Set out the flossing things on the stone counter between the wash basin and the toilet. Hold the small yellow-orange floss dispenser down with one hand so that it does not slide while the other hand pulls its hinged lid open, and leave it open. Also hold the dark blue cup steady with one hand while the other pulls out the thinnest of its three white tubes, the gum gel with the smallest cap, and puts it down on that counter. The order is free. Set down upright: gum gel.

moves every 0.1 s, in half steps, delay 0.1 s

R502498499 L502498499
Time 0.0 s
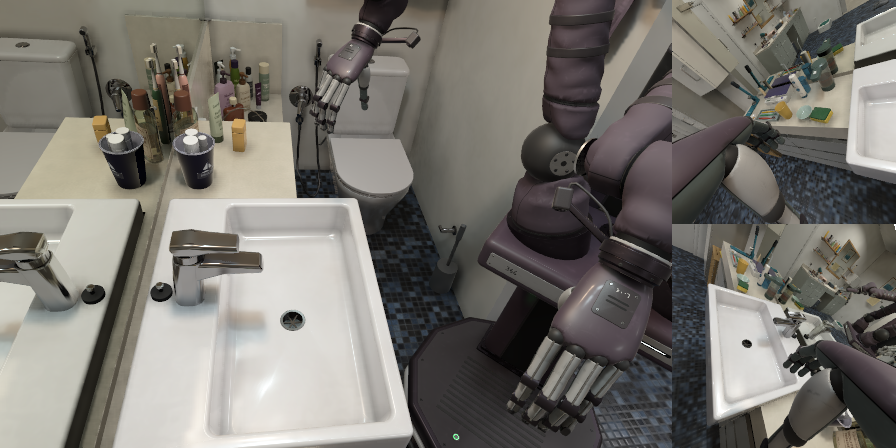C543 R520622463500600500438500422114t515476637i521609641m504609641r487610636l472611618e606527448 L574617314500600500562500578114t515524637i521391641m504391641r487390636l472389618e657538393

hold
Li501500500r500512501l500503502
R502498501 Li502500500m501500500r501549491l498528508
L502500501m502500500r502571464l501567494
Li502500500r504560438l505576460
Lr503530450l507547439
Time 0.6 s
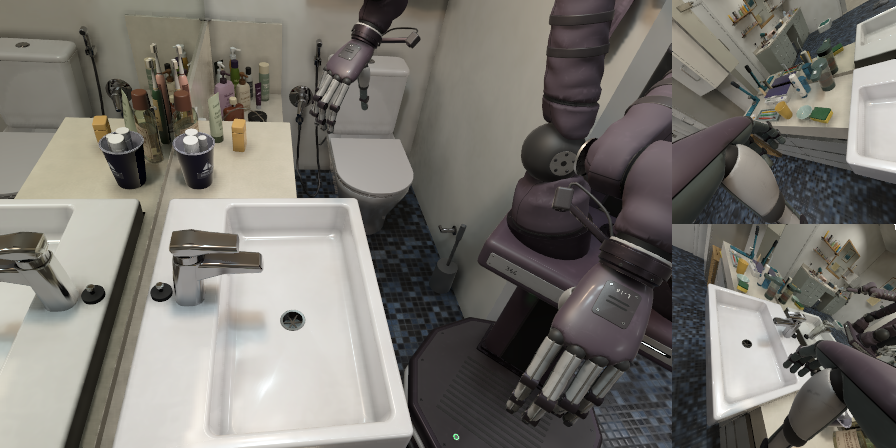C543 R520622463500600500438500422114t515476637i521609641m504609641r487610636l472611618e606527448 L574617314500600500562500578114t515525637i523391641m505391641r489453614l471440622e657538393

Ll504513453
Lr500501492l502498482
Lr500499494l501499495
Rm500498500 Ll501499497
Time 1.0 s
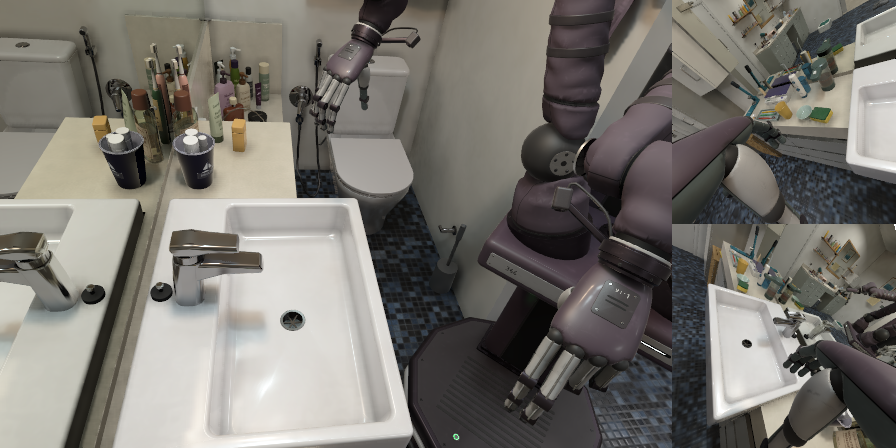C543 R520622463500600500438500422114t515476637i521609641m504609641r487610636l472611618e606527448 L574617314500600500562500578114t515525637i524391641m506391641r491469574l478469566e657538393

Ri498500500m500476498r500488501l500497502 Ll500499497
Ri496500500m501443479r501451491l498472508
Ri495500500m502433452r502429464l501433494
Ri496500500m502454446r504440438l505424460
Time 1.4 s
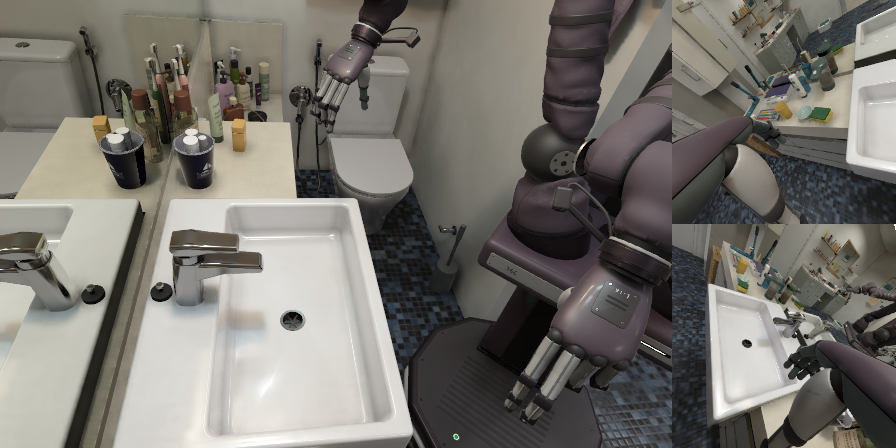C543 R520622463500600500438500422098t515476637i518609641m505566630r488577633l471593625e606527448 L574617314500600500562500578114t515525637i524391641m506391641r492468570l478468563e657538393

Rm502482462r503470450l507453439
Rl504487453
Rm500499495r500499492l502502482
Rt500501500i500499500r500501494l501502494 Lt500499501i500501500m500501500
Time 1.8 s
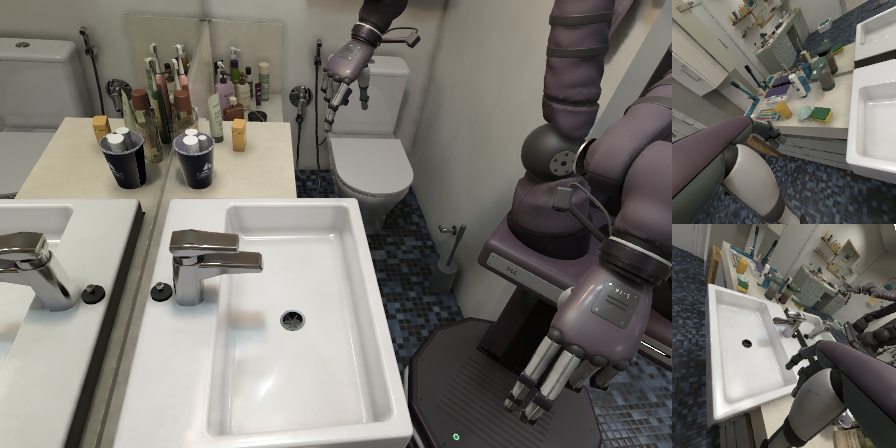C543 R520622463500600500438500422082t515475637i515609641m507535581r492531576l477531566e606527448 L574617314500600500562500578114t515525637i524391641m506391641r492468570l478468563e657538393

R499498502502504501500t500511502i500488500m500500499 L502500509498510506500t500489502i500512500m500512500
R492498506505512503500t500513502 L499502520495524517500
R485498509509522504500t500515502i500488500 L494506538495542528500t500487501i500511500m500512500
R480500511513528507500i500488500 L493510552493556535500t500486500i500511500m500512500
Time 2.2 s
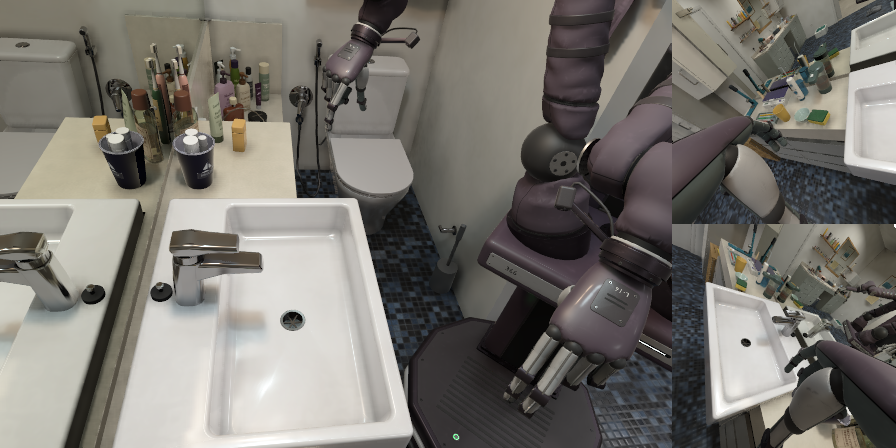C543 R519622464500600502435501424067t515485639i515598641m507535580r492532570l478532563e607527448 L573618316494600499568505573098t515514639i524402641m506402640r492468570l478468563e663534391

R477500510515532506500i500488500 L491514560492562537500t500487500i500512500m500512500
R473500509515532506500i500488500 L490516562493562535500t500495500i500511500m500510500
R471500509515534506500t500504498i500488500 L491514560493558533500t500496500i500505500
R471500507515532506500t500509499i500489500 L489512557496556532500t500497501i500501500m500501500e563488353
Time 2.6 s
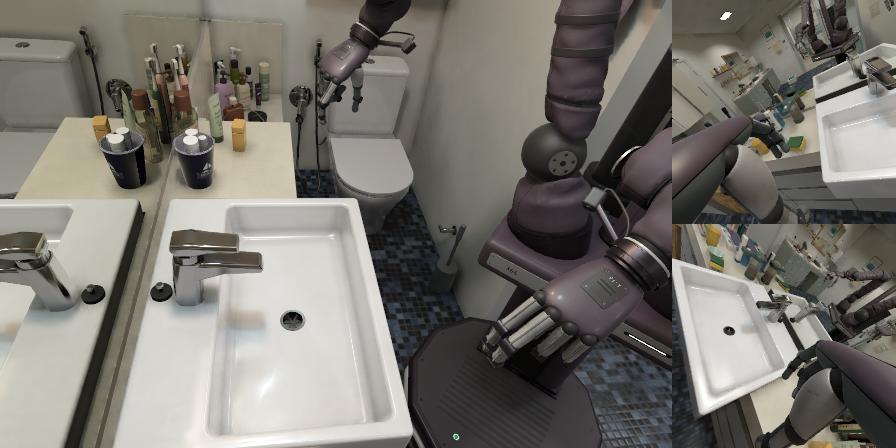C543 R514622466498599511421505439052t515493640i515584641m507535580r492532570l478532563e609526446 L570621326473596501587524543072t515502640i524415641m506415641r492468570l478468563e678525369

R472498505515532506500t500511500i500495500 L491508558496554530500t500488500i499503499m500504499r500500497l500500498e542500377
R472496505515532506500t500511500i500497500 L490510563497556528500t500498500i500502500m500502500r500500499l500500499
R463496507517536506500t500501500i500496499 L487514575495562528500t500493500i500506500m500505499r500500498l500500498
R455496507519540507500t500510500i501485497m500500497r500500497l500500498 L485522589494570530500t500506500i500499501m500499501r500500502l500500501
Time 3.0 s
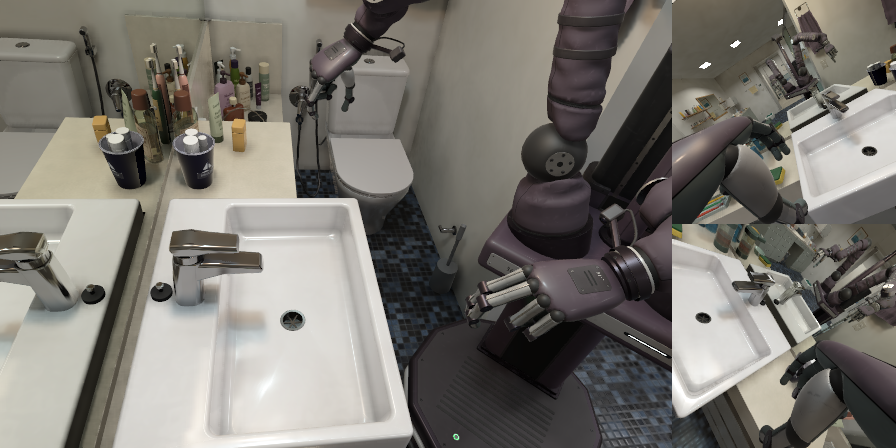C543 R509622468498598520410507456035t515505640i515576641m507535580r492532570l478532563e608526442 L567622337459591509591540511062t515495640i523418640m506418640r492468569l478468561e683526350

R446496509519542507500t500501500i499500500m500500499r499500500l500499500 L485528599495576528500i500498500
R444494510519542505500t500502500i500504501l500500501 L485530604496576524500l500500502e433528454
R436494516517542505500t500501500i500503501r500500501l500500501 L484532608494578521500e421532463
R427494525515542504500t500501500i500503501m500500501 L481532613493580521500e409538470
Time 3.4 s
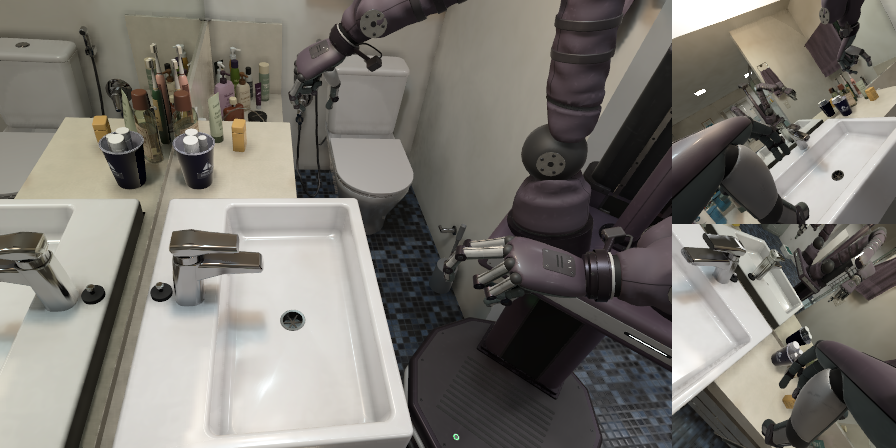C543 R499621471502595531402508481031t515508640i515573640m507535579r491532570l478532563e601526436 L564626355452584525579554470067t515499640i524417641m506417641r492468570l478468562e673530342

R423494536514540504500 L479534621491584518500e401544476
R422494544510536503500i500503500 L477534626490584516500e396548487
R424494553507530504500 L475534634486586513500e394552503
R429494560503524503500 L474532638480584511500
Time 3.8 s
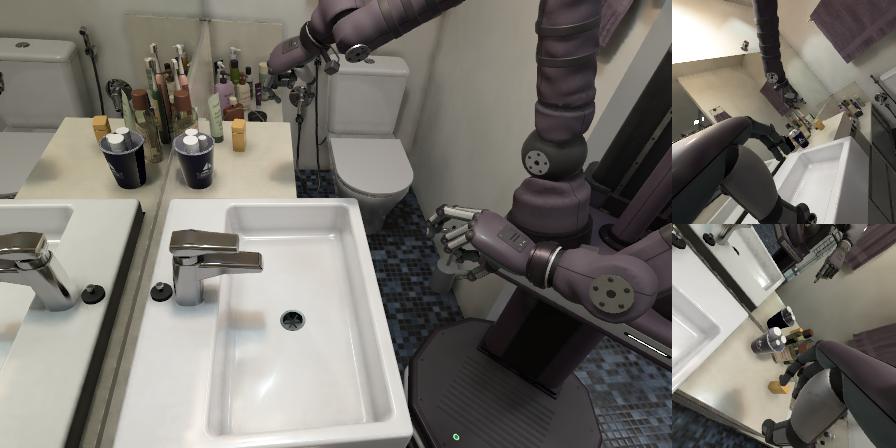C543 R486620477510593536401509505031t515509640i515575641m507535580r491532570l478532563e589530443 L560631378460581542548558434068t515500640i524417641m506417641r492468570l478468563e656538340

R432494563501518502500 L471528643477584510500
R435496566499514502500 L468524647472582511500
R437500566498510501500 L466518648466578512500e402554599
R441502569494506500500 L463512650462574513500e414554622
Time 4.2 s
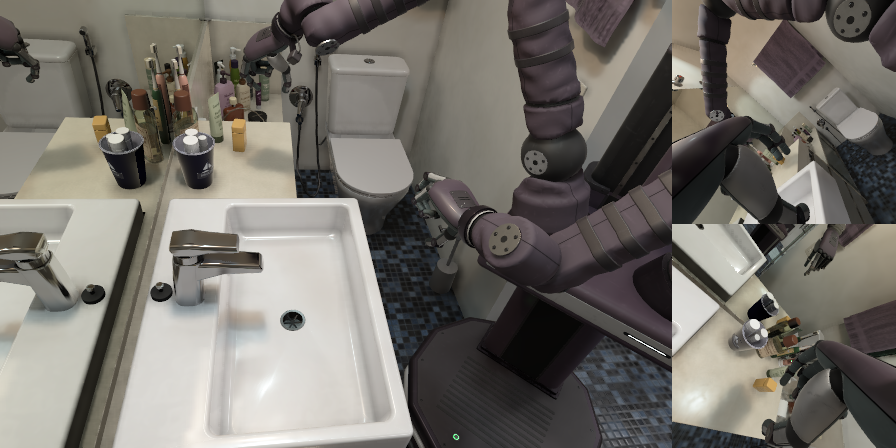C543 R473620488513593536402508517031t515509640i515575640m507535580r491532570l478532563e580539457 L556636404477586546503548412068t515500640i524417641m506417641r492468570l478468563e638547350

R444502572491502502500 L457502648454568519500
R446504573491500502500 L450494644449562528500
R449506569489498503500 L443486632450550541500
R452510566489496503500 L434480617454538556500
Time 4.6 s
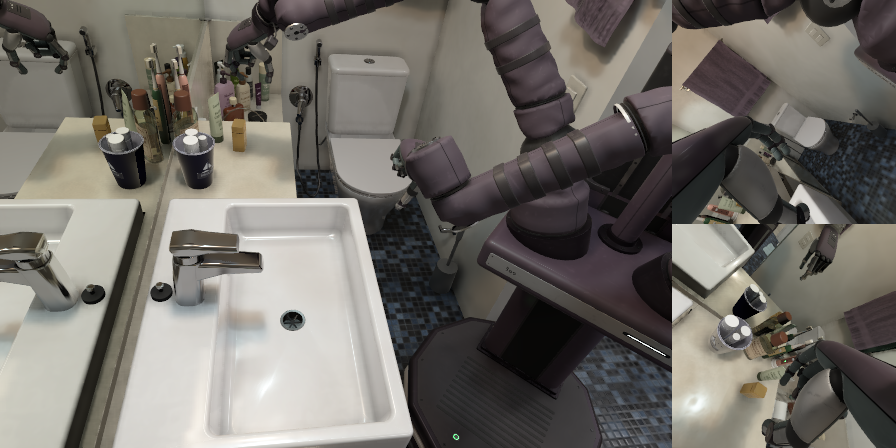C543 R463621501513594530402508518031t515509640i515575640m507535580r491532570l478532563e571550467 L548638429482594528461519410068t515500640i524417641m506417641r492468570l478468563e628556374

R459512564487494503500 L425480598467524570500
R464512559487494503500 L418484584481516580500
R468512552487492503500 L416498569500508581500
R472514544486490505500 L416508559513504578500
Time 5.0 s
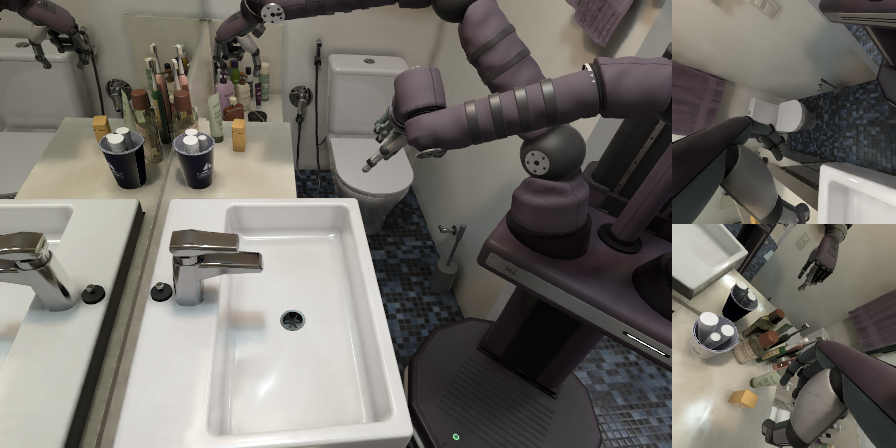C543 R455624512511597523401508514031t515509640i515575640m507535580r491532570l478532563e564563475 L533635446447583517447483417068t515500640i524417641m506417641r492468570l478468563e629558386

R476518537486488505500 L423518548520500567500
R481518532486488505500 L434522541523500556500e448554429
R485518525486490505500 L446524533524500543500e439572418
R491514518489490503500 L454520525522500535500e439586416
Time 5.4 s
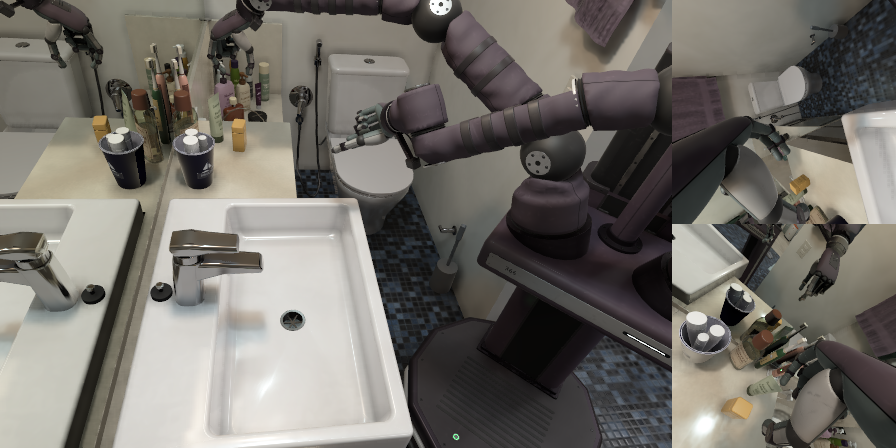C543 R450627519508599515400507506031t515509640i515575640m507535580r491532570l478532563e559574478 L518637457420555526454473415068t515500640i524417641m506417641r492468570l478468563e622565376

R497510510491492504500 L469512517517498523500e454574438
R501504504 L486506507509498513500e474548464
hold
hold
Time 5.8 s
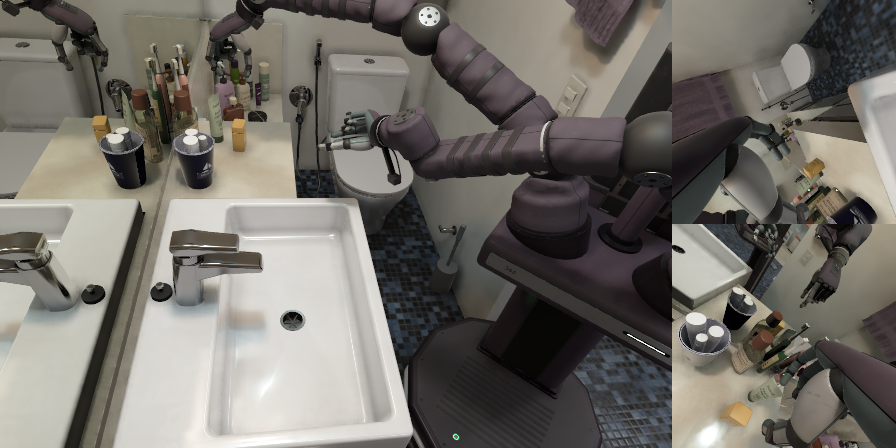C543 R449629520505599510400505502031t515509640i515575640m507535580r491532570l478532563e557578479 L512638461414541530458475413068t515500640i524417641m506417641r492468570l478468563e616574368

hold
hold
L502498499
hold
R507496498
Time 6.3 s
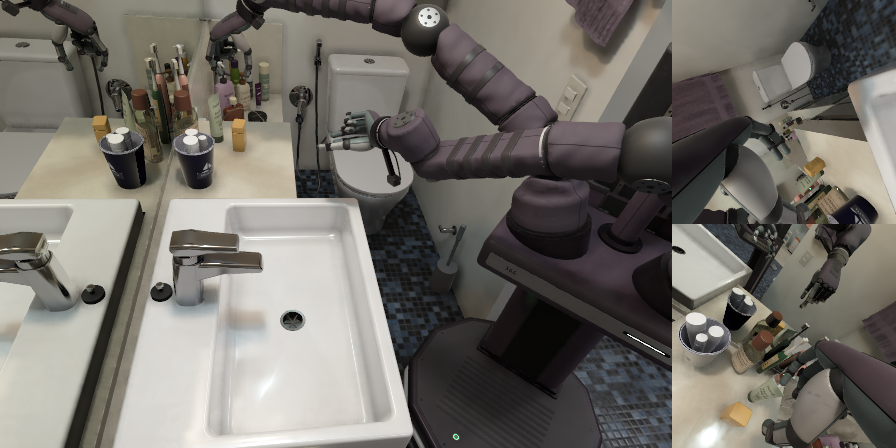C543 R449629520505599510400505502031t515509640i515575640m507535580r491532570l478532563e557578479 L512638460414541530458476413068t515500640i524417641m506417641r492468570l478468563e616574368

hold
hold
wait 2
R504502499 L504502499
R504512499e497524503 L504512499e499516504
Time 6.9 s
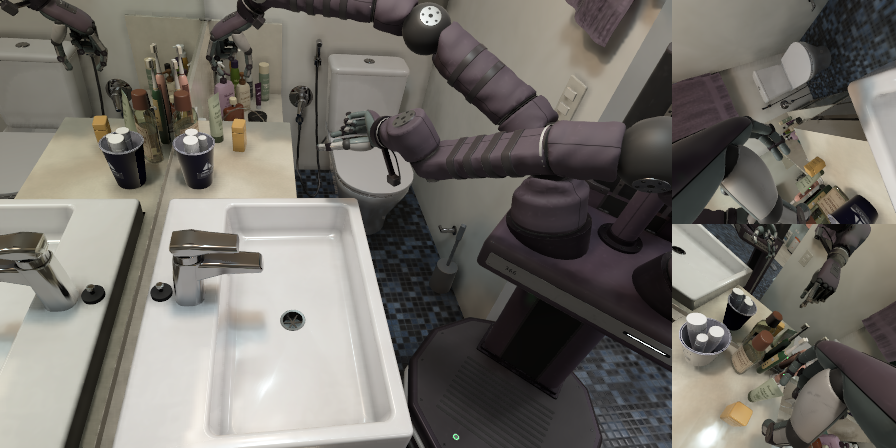C543 R449629520505599510400505502031t515509640i515575640m507535580r491532570l478532563e557578479 L512638460414541530458476413068t515500640i524417641m506417641r492468570l478468563e616574367

R504528499e497540503 L504530499e498534506
R504546499e498554501 L502548499e498550506
R504558499e498558501 L502560499e495562503
R504558499e498560501 L502560499e496562501
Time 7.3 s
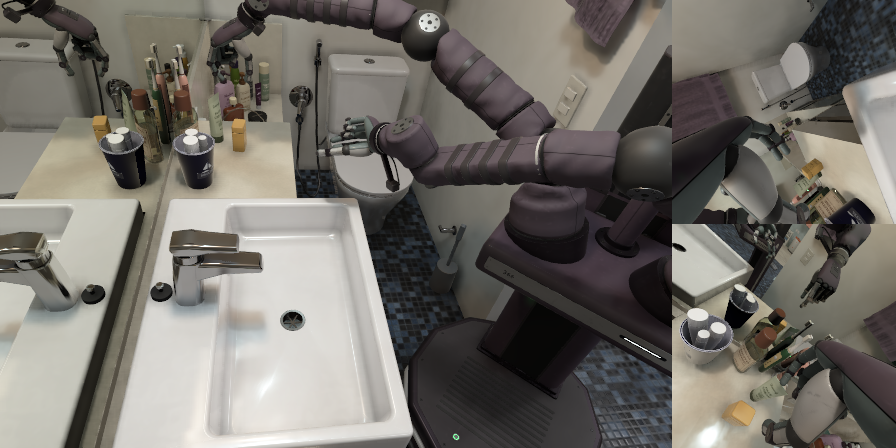C543 R449635520505599510400505502031t515509640i515575640m507535580r491532570l478532563e558585480 L512644460414541530458476413068t515500640i524417641m506417641r492468570l478468563e616581367

R504554499e496560499 L502556499e497558503
R504550499e494558498 L504550501e498554506
R504550499e494558498 L504550501e498554506
R502548499e494558498 L504550501e498554506
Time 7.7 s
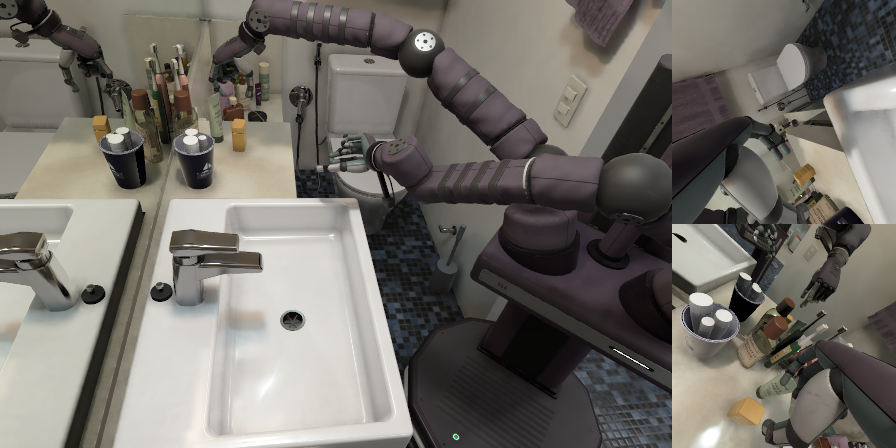C543 R449645520505599510400505502031t515509640i515575640m507535580r491532570l478532563e558594480 L512655460414541530458476413068t515500640i524417641m506417641r492468570l478468563e615591367

R502544499e494558498 L502546499e500550506
R502534499e493556494 L502534499e504540509
Re493540494 L504518499e505524512
R504504499
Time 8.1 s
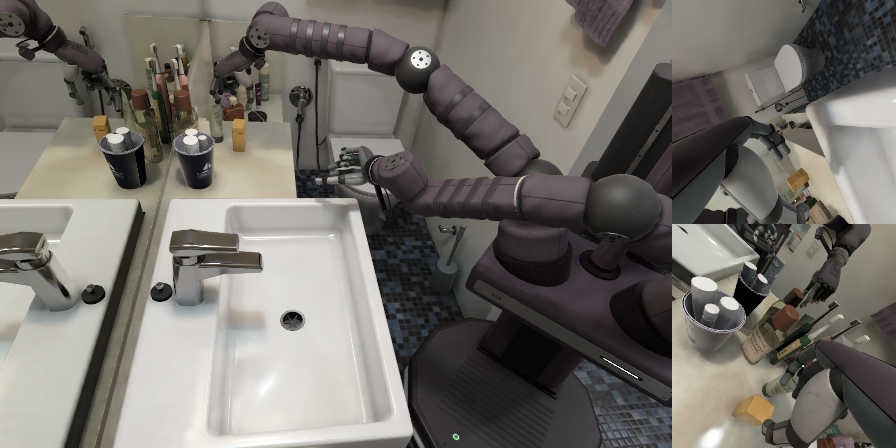C543 R449653520505599510400505502031t515509640i515575640m507535580r491532570l478532563e558603480 L512663460414541530458476413068t515500640i524417641m506417641r492468570l478468563e616599367

hold
hold
hold
hold
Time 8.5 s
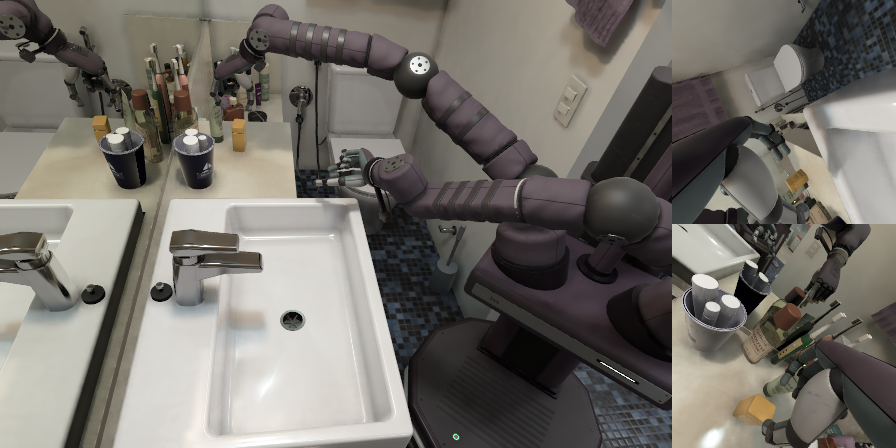C543 R449653520505599510400505502031t515509640i515575640m507535580r491532570l478532563e558603480 L512663460414541530458476413068t515500640i524417641m506417641r492468570l478468563e616599367

R504522499
R504544501501498498500
R503562503501496498500
R499564502
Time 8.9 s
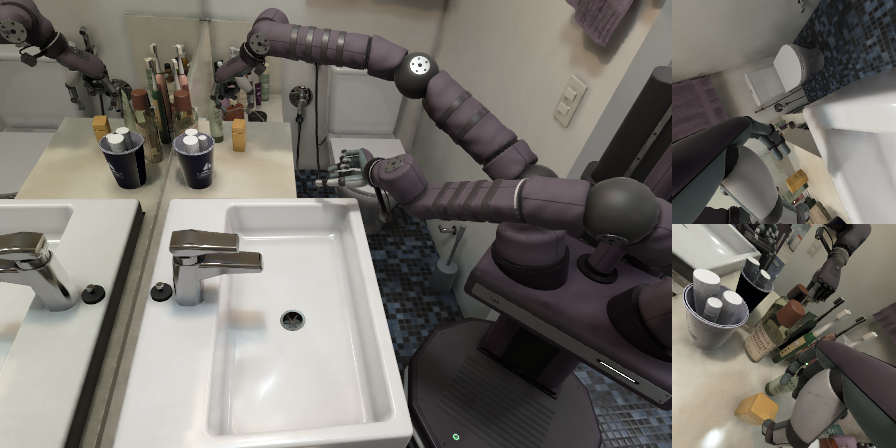C543 R449658521506599511400506502031t515509640i515575640m507535580r491532570l478532563e558605481 L512663460414541530458476413068t515500640i524417641m506417641r492468570l478468563e616599367

R501554502
R503542503
R504524501
R504510499
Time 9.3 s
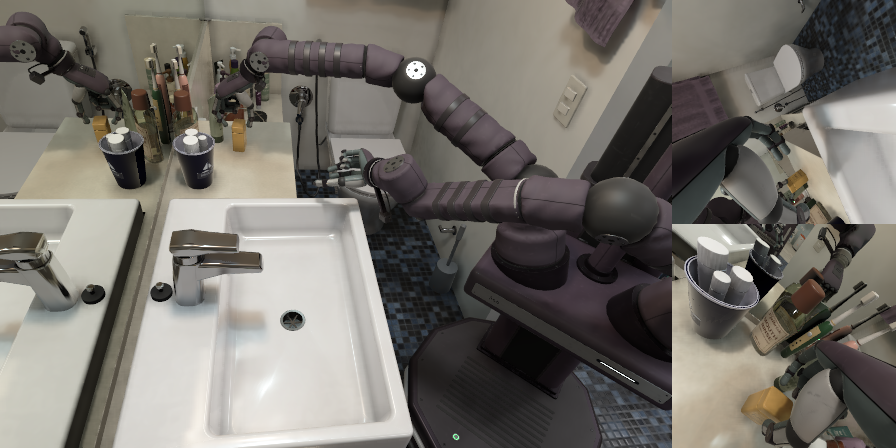C543 R449668521506599511400506500031t515509640i515575640m507535580r491532570l478532563e558607483 L512663460414541530458476413068t515500640i524417641m506417641r492468570l478468563e616599367

hold
hold
hold
Rt500505500i500496500
hold
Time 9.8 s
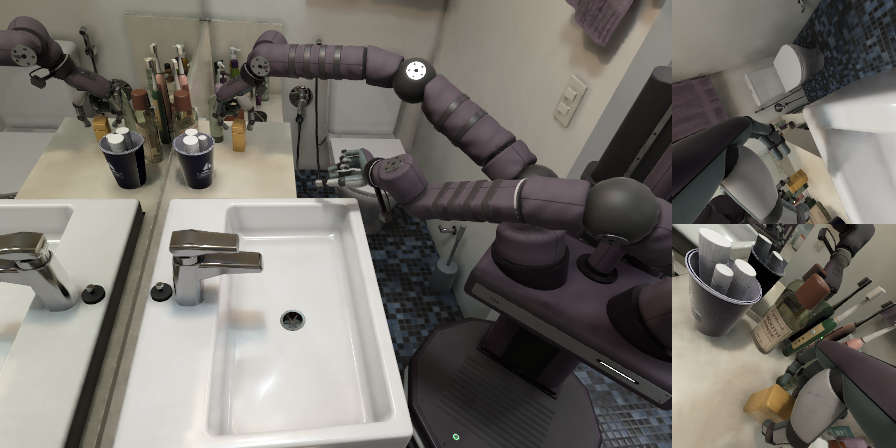C543 R449669521506599511400506500031t515509640i515575640m507535580r491532570l478532563e558607483 L512663460414541530458476413068t515500640i524417641m506417641r492468570l478468563e616599367

Ri500496500
Ri500496500
Ri500496500
Rt500496500i500496500
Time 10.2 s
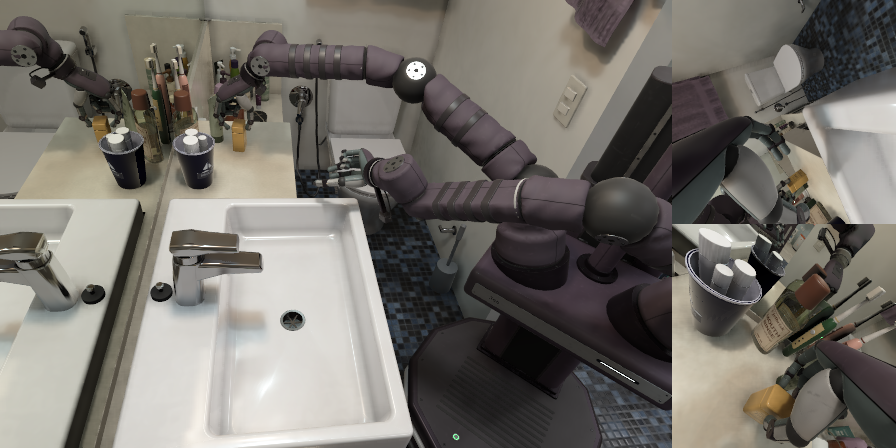C543 R449669521506599511400506500023t515514640i515569640m507535580r491532570l478532563e558607483 L512663460414541530458476413068t515500640i524417641m506417641r492468570l478468563e616599367

Ri500496500
Ri500496500
Ri500496500
Ri500496500
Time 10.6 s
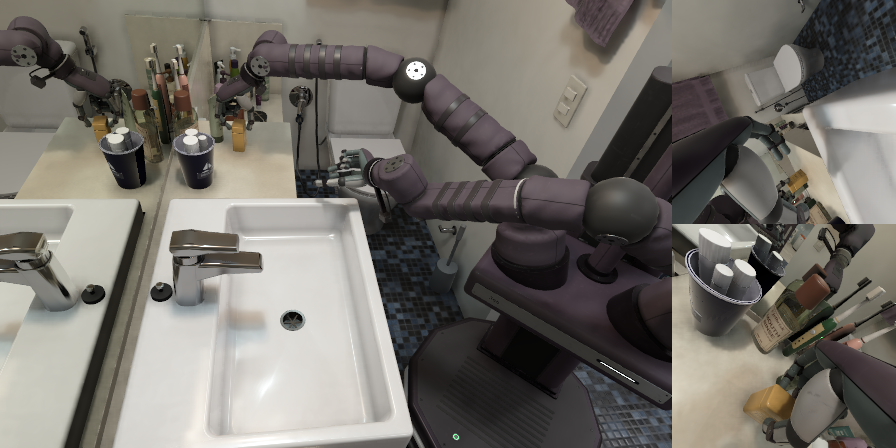C543 R449669521506599511400506500024t515510640i515564640m507535580r491532570l478532563e558607483 L512663460414541530458476413068t515500640i524417641m506417641r492468570l478468563e616599367

Ri500496500
Ri500496500
Ri500495500
Ri500495500
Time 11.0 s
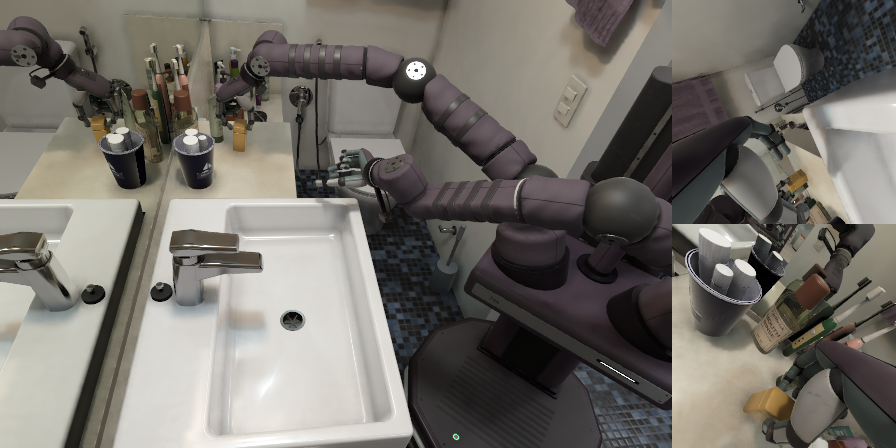C543 R449669521506599511400506500022t515510640i516559641m507535580r491532570l478532563e558607483 L512663460414541530458476413068t515500640i524417641m506417641r492468570l478468563e616599367

Ri500495500
Rt500508499i500496498
Rt501518498i501488495m500500497r500501497l500500497
Rt501526495i502481490m500500496r500500496
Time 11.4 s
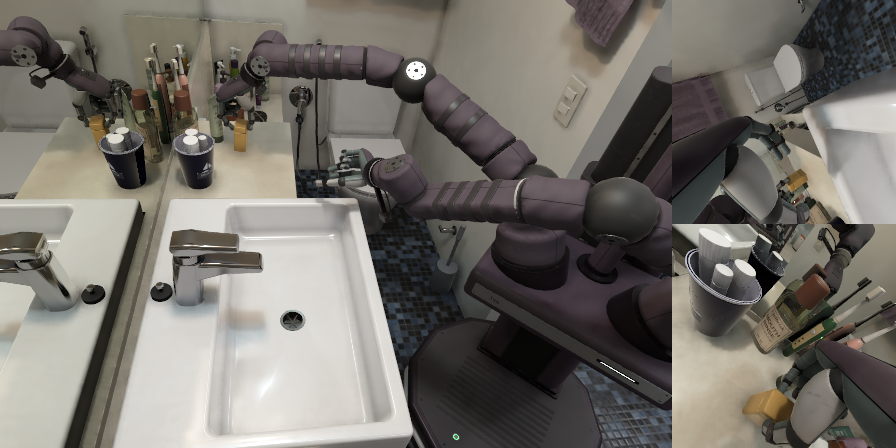C543 R449669521506599511400506500020t515511640i515557641m507535580r491532570l478532562e558607483 L512663460414541530458476413068t515500640i524417641m506417641r492468570l478468563e616599367

R507490487500504500500t502525496i503478490m500500496r500500496l500500497
R517478467502512501500t502526495i504476489m500500496r500501496l500501497
R532468440502518501500t501525495m500500496r500501496l500501497e542416490
R550470412502522501500m500500496l500501497e554390475
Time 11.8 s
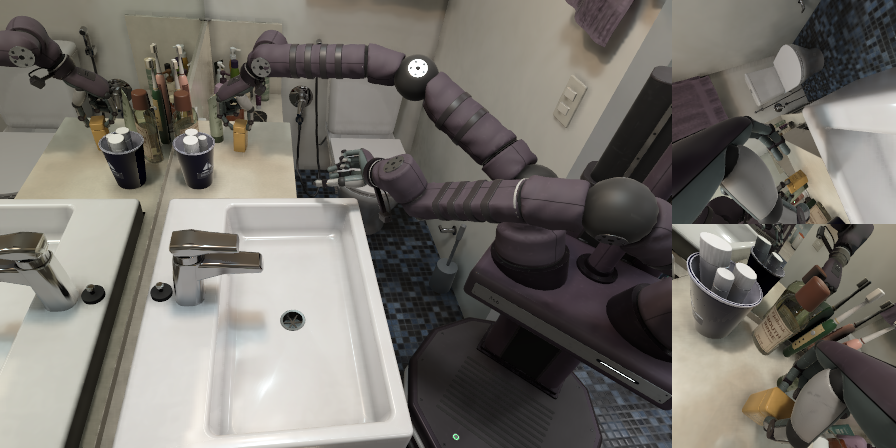C543 R450667518506599511400506504018t515514640i518556640m507535574r491533564l478532558e562599482 L512663460414541530458476413068t515500640i524417641m506417641r492468570l478468563e616599367

R563478394500522500500t503525495m500500496r500501497l500501497
R571486386500520500500
R577492388498518499500t506524495m500500496r500501497l500501497
R584496392498518499500
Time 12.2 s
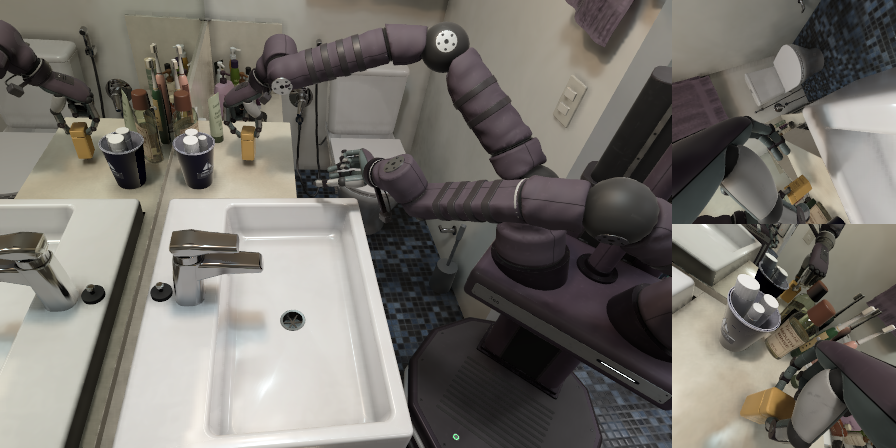C543 R460663500507599511402505517017t513514639i520556641m507535570r491534561l478534555e572577471 L512663460414541530458476413068t515500640i524417641m506417641r492468570l478468563e616599367

R587500395498518499500m500501497r500501497l499501498
R589504397498518499500
R589510405498518499500 L498500499
R584514416498520499500t505525495i499475488m500501499r499501500l500501499 L493506502
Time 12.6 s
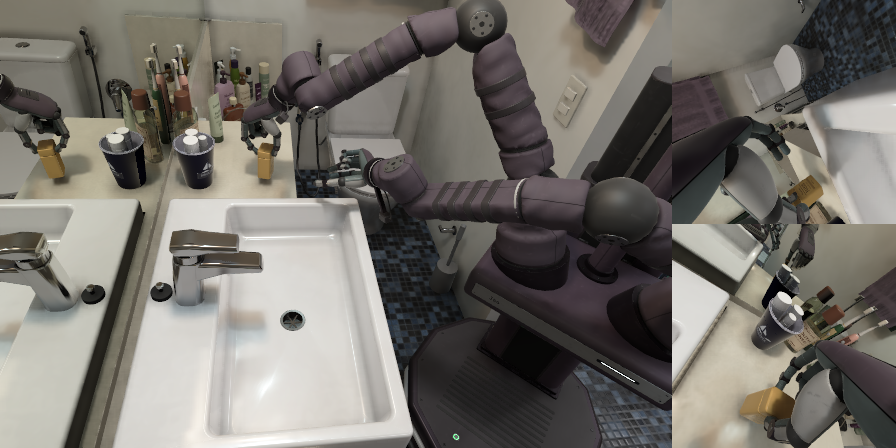C543 R475664481508599510404505528018t515514639i520557641m507536566r491535558l477535552e580563455 L512663460414541530458476413068t515500640i524417641m506417641r492468570l478468563e616599368

R574516430500520500500 L477518509
R560520445500518500500 L455532515
R543520464500516500500 L437546519501500502500
R526516478498512499500 L430550521
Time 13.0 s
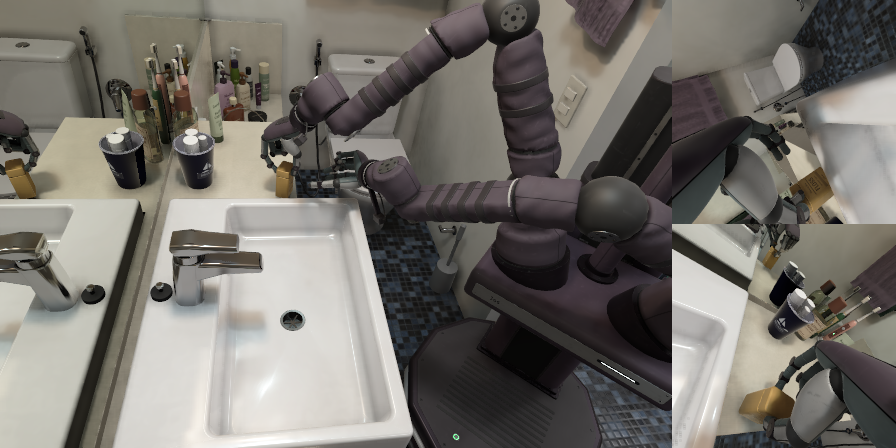C543 R487667468508599509408504538018t516514639i521556641m507537566r490536558l477536552e586558448 L507667462414541530458476413068t515500640i524417641m506417641r492468570l478468563e614605376

R513510489498508499500 L435546518
Rt506525495 L444536516
L461524515
L479512511
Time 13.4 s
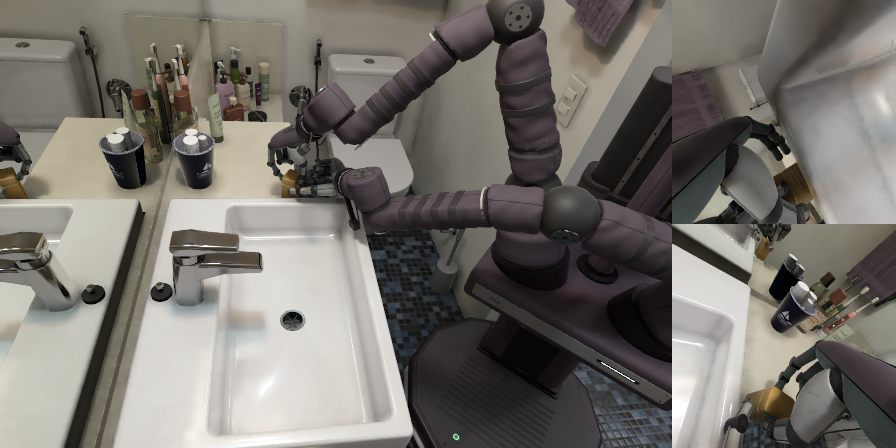C543 R489669466509599508410505543018t517514640i521556641m507537566r490536558l477536551e586558448 L495675465414541530458476413068t515500640i524417641m506417641r492468570l478468563e612623389

hold
hold
hold
hold
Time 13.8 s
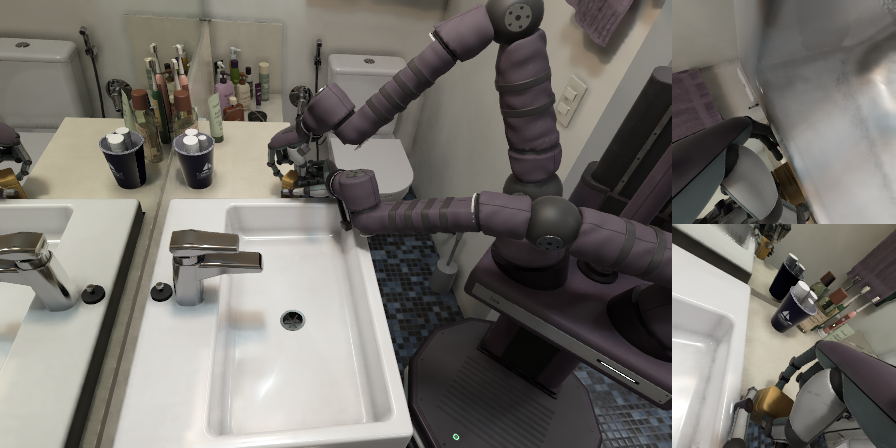C543 R489669466509599508410505543019t519513640i521556641m507537566r490536558l477536551e586558448 L493676467414540531458476413068t515500640i524417641m506417641r492468570l478468563e612627391

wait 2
R502498501 L504496499
L505496497
hold
R502498501
L504496499
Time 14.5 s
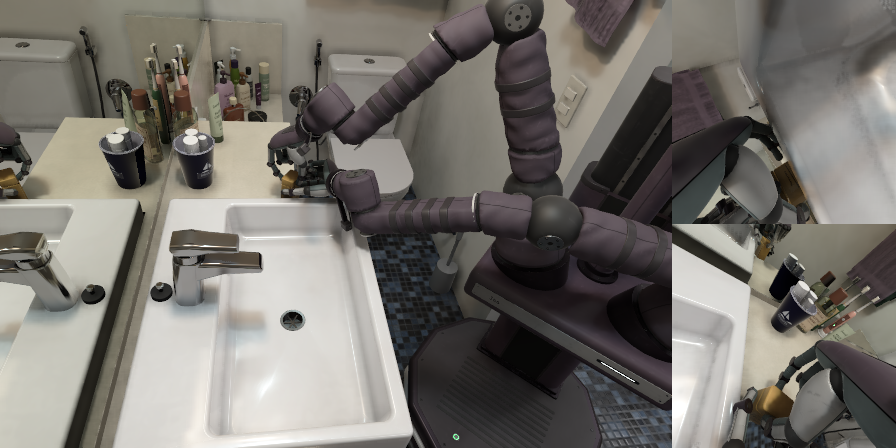C543 R489669466509599508410505543019t519513640i521556641m507537566r490536558l477536551e586558448 L493676466414540530458476413068t515500640i524417641m506417641r492468570l478468563e612626390

hold
hold
Rt504535491i500467482 Lt500494500i500505500m500505500
Rt504537490i500465480
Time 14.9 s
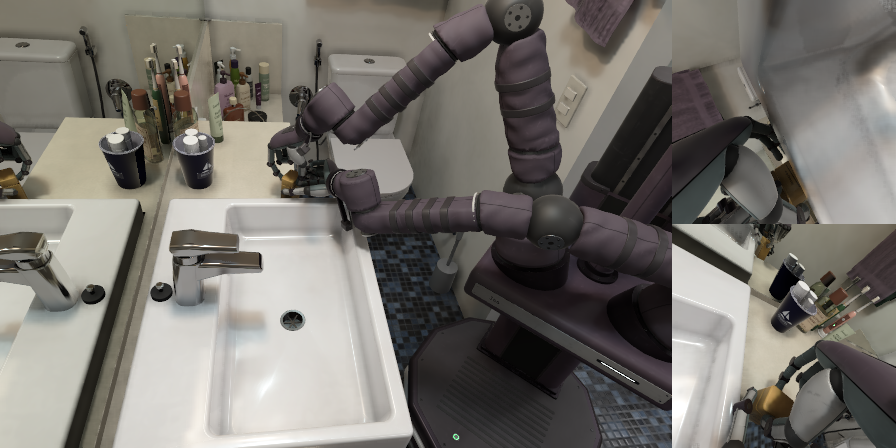C543 R489669466509599508410505543019t520513640i520556641m507537566r490536558l477536551e586558448 L493676466414540530458476413068t515500640i524417641m506417641r492468570l478468563e612626390

Rt504538489 Li500505500m500505500
Rt500538489i505467482 Lt500502500i500505500m500506500
Li500505500m500506500
Rt497537490 Li500505500m500506500
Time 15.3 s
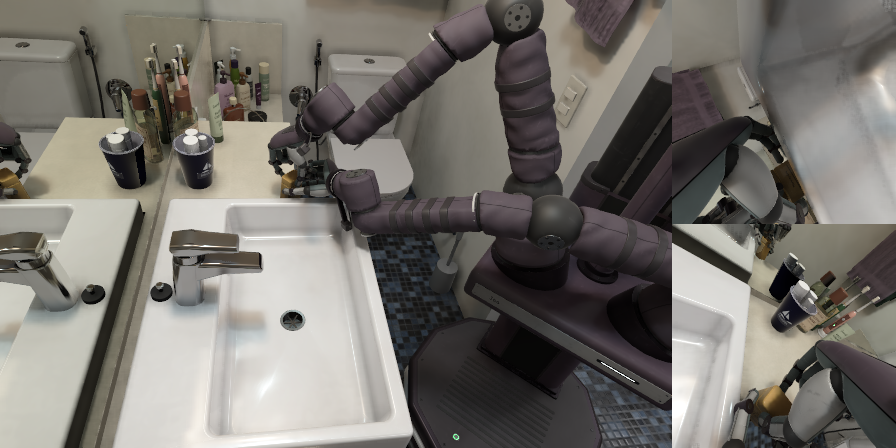C543 R489669466509599508410505543017t524514639i515556640m507537566r490536558l477536551e586558448 L493676466414540531458476413057t515496640i524424641m506425641r492468570l478468563e612626390

Li500505500m500506500
Li500505500m500506500
Li500505500m500506500
Rt496537490i506465481 Li500505500m501506500
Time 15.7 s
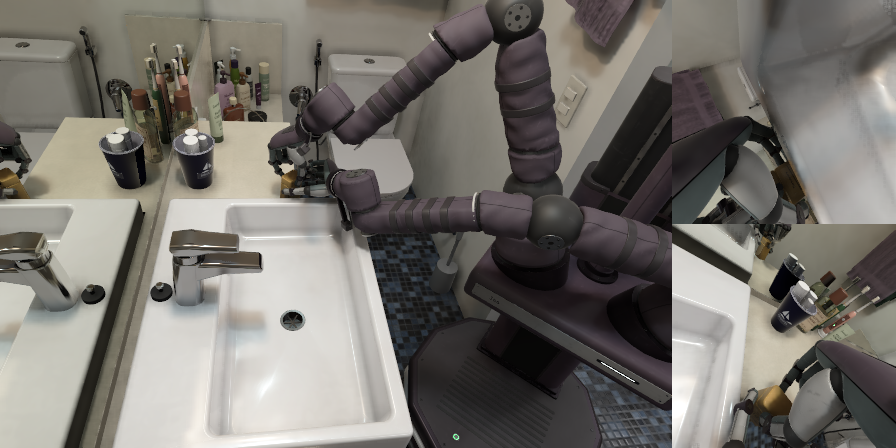C543 R489669466509599508410505543017t523514640i515556640m507537566r490536558l477536551e586558448 L493676466414540530458476413052t516498640i524430641m506432641r492468570l478468563e612626390

Li500505500m501501500
Lt500498500i500501500m500502499
Lt500484499i499506498m499508496r500500498l500500498
Rt496536490i507465480 Lt501471497i498513496m499514494r500500496l500500497
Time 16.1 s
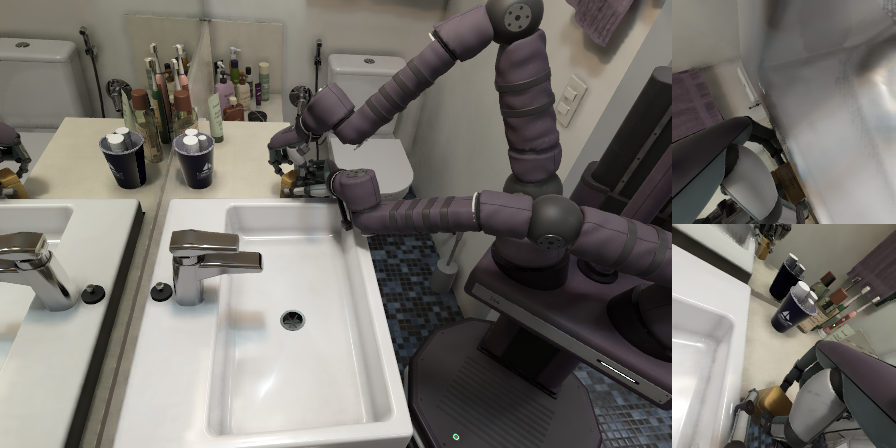C543 R489669466509599507410505543017t521515640i514556640m507537565r490536558l477536551e586558448 L493676467414540531458476413049t515497640i524433641m506434641r492468570l478468563e612626390

Lt502462493i498519493m499519491
Li498519493m500520491r500500496l500500497
Rt496537490 L504500499t502463492i497522493m500523491r500499496l500499497
R500498500 L504504499l500499497
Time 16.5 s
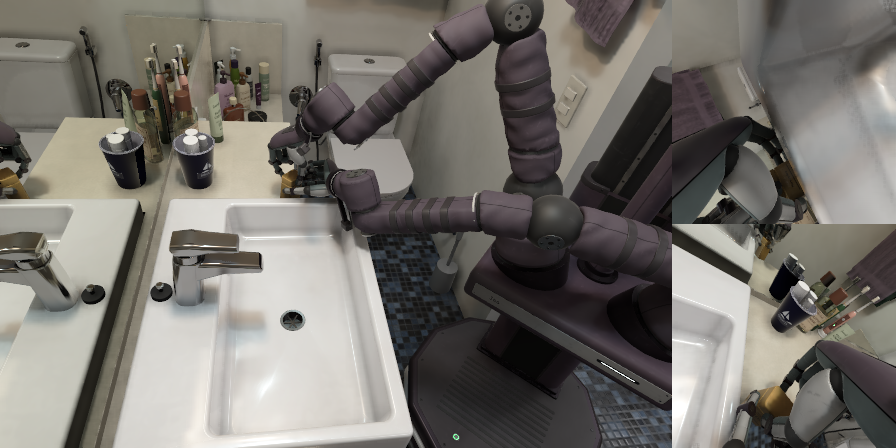C543 R489669466509599507410505543017t520514640i514556640m507537565r490536558l477536551e586558448 L493676466414540531458476413044t516492640i524433641m506434641r492468566l478468559e612626390

R498498499499502496500 L504508499r500499497l500499497
R498498501495502486500t496536490 L502512499r500499497l500499497
R495498503491500479500 L502514499
R496500501488500476500e469524531 Lm499523489r499499497l500499497
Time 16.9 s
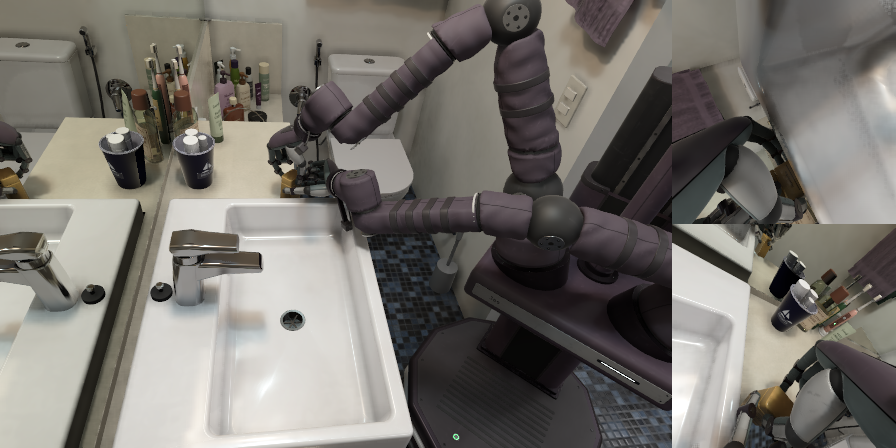C543 R489669467514599506411510544017t518515640i514557640m507537565r490536558l477536551e583560450 L493676467413540531458476412043t515492640i523434641m507435642r492466561l478467555e611626390

R498500501488500474500
R499500502488500474500 Lr500499498l499499498
R498502501488498474500t496536490 Lr500498498l499499499
R499504502489498472500
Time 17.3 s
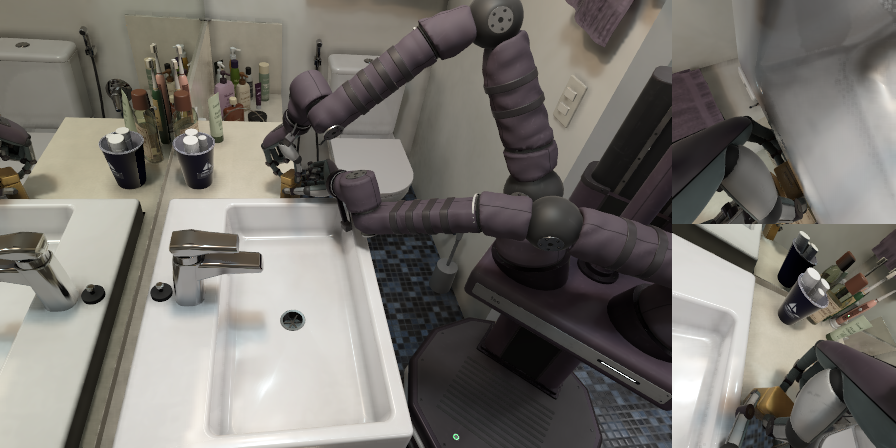C543 R488669467528596498413526542017t518515640i514557640m507537565r490536558l477536551e578564456 L493676467413539531458476412043t515493640i523434641m507435642r491465559l477465552e611626390

R500504500489500472500
R501506502488500474500
R502506501488500474500
R502508501488498474500
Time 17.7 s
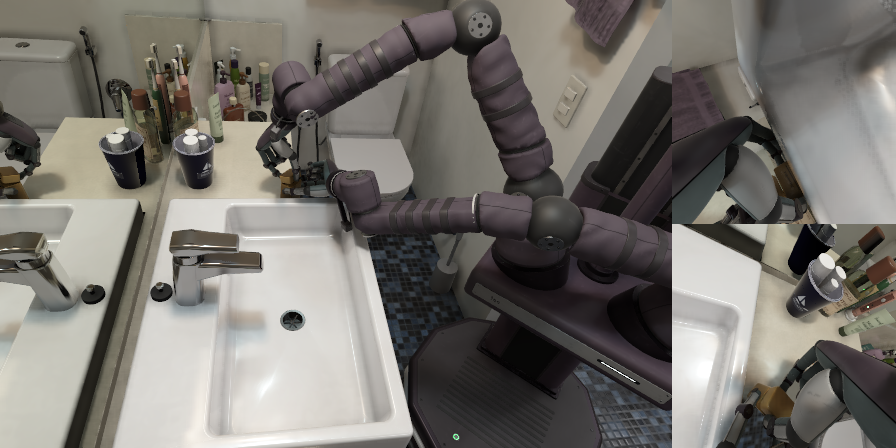C543 R488668467542590491418542539017t517515639i514557640m507537565r490536558l477536551e572571461 L493676466413539531458476412043t516493640i523434641m507435642r491464557l477465552e611626390

R504508501491498479500
L504512499
Rt496536490i507463479
hold
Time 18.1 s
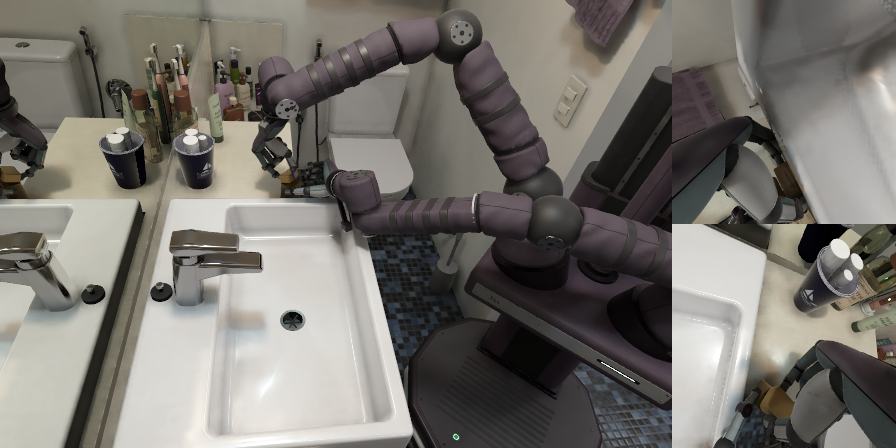C543 R487668466551585487423552537017t516515639i514557640m507537565r490536558l477536551e568575464 L493676466413539530458476412043t516493640i523434641m507435641r491464557l477465552e611626390

hold
R502498501500500500500 Lt500462492i498520493l500499500
hold
hold
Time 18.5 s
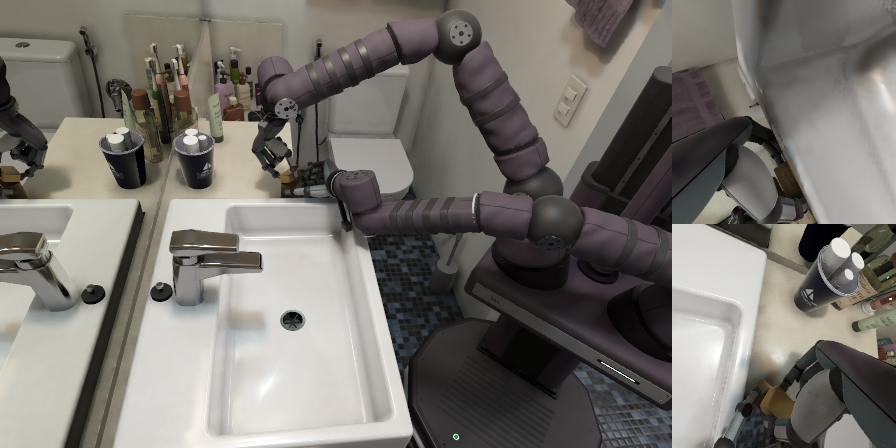C543 R487668467551585487423552537017t516515639i514557641m507537565r490536558l477536551e568575464 L493676466413539530459476412043t516493640i523434641m507435642r491464557l477464552e611626390

hold
R502498501500500500500
hold
hold
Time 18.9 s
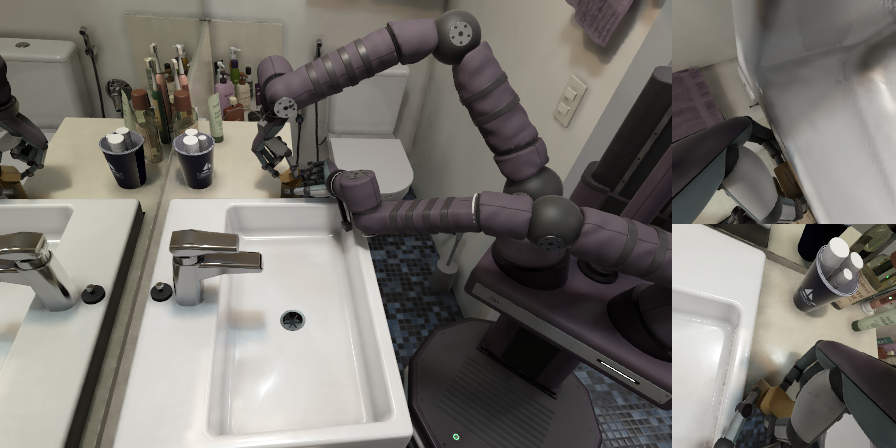C543 R487668467551585486423553537017t515515639i514557641m507537565r490536558l477536551e568575464 L493676467413539530459476412043t516493640i523434641m507435642r491464557l477464552e611626390

R502498499
R502498501500500500500
Rt496535490
hold
R502498499
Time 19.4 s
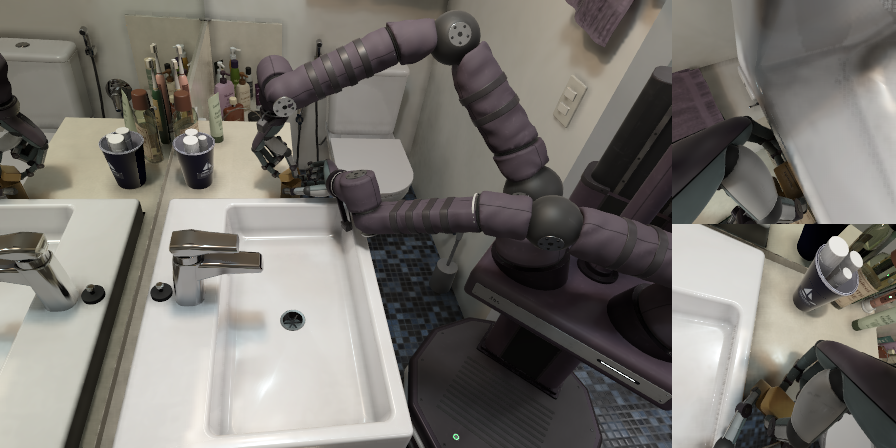C543 R487668467552584486424553537017t515515639i514557641m507537565r490536558l477536551e568576464 L493676467413539530459476412043t516493640i523434641m507435642r491464557l477464552e611626390

hold
Rt497520496i504478490
Rt500502500i501498500
Rt500498500i500502500
Rt499496500i499503500
Rt499492500i499511499m500499503r500499502l500499502 Lt500462491
Rt499485500i500522499m500499507r501498506l500498505
